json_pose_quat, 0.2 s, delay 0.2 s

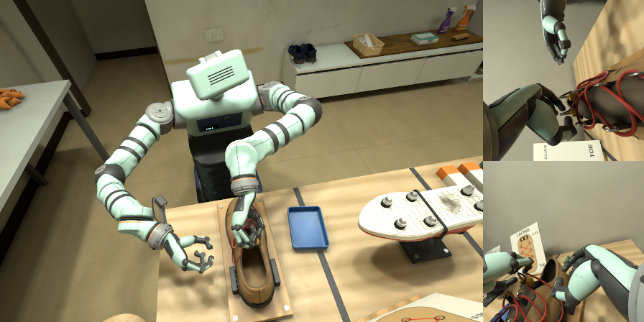R 784 -96 139, 5 95 -31, 100 -3 7, 6, tips 15 26 91, 15 53 92, 5 36 62. L 787 10 150, 60 42 -68, -69 70 -18, 6, tips 16 -25 91, 15 -52 92, 5 -36 62. Base. Camera 1032 -52 705, -67 10 -74, 21 98 -6
{"right": {"position": [0.784, -0.096, 0.139], "rotation": [0.389, -0.568, -0.576, -0.442], "gripper": 0.006, "thumb": [0.015, 0.026, 0.091], "index": [0.015, 0.053, 0.092], "middle": [0.005, 0.036, 0.062]}, "left": {"position": [0.787, 0.010, 0.150], "rotation": [0.390, -0.382, 0.835, 0.073], "gripper": 0.006, "thumb": [0.016, -0.025, 0.091], "index": [0.015, -0.052, 0.092], "middle": [0.005, -0.036, 0.062]}, "base": [0.000, 0.000, 0.000]}

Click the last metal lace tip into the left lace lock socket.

{"right": {"position": [0.784, -0.096, 0.137], "rotation": [0.389, -0.568, -0.576, -0.441]}, "left": {"position": [0.787, 0.010, 0.151], "gripper": 0.005, "thumb": [0.015, -0.026, 0.091], "index": [0.014, -0.052, 0.092], "middle": [0.005, -0.036, 0.061]}}
